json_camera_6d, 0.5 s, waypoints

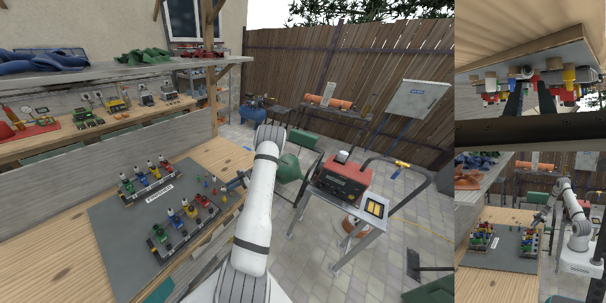R 9 198 876, -88 47 11, 21 58 -79, 21. Base. Camera 728, 0 -81 -58
{"arm": {"position": [0.009, 0.198, 0.876], "rotation": [0.431, 0.671, 0.603, 0.211, 0.575, -0.790], "gripper": 0.021}, "base": [0.000, 0.000, 0.000]}

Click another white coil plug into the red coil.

{"arm": {"position": [0.007, 0.217, 0.891], "rotation": [0.430, 0.670, 0.606, 0.218, 0.574, -0.789], "gripper": 0.021}, "base": [0.000, 0.000, 0.000]}
